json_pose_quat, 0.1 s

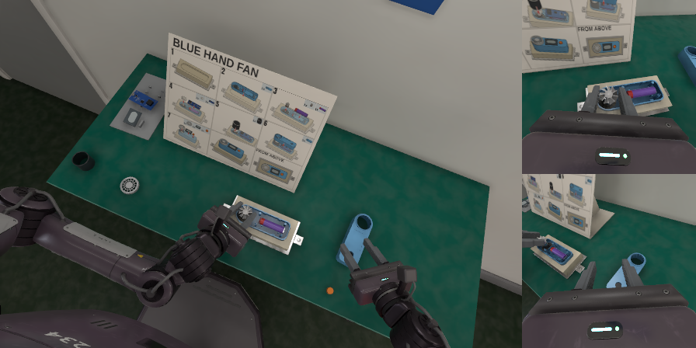R 414 -292 118, 67 47 -57, 58 -82 0, 48. L 404 -20 67, 76 -21 -61, -27 -96 0, 34. Base. Camera 227 -87 776, 38 9 -92, 38 -92 6
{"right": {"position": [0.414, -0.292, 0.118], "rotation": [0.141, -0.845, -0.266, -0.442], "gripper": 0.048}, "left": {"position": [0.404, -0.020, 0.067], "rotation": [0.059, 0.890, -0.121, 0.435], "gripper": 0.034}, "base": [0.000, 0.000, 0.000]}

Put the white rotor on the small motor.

{"left": {"position": [0.404, -0.020, 0.066], "gripper": 0.028}}
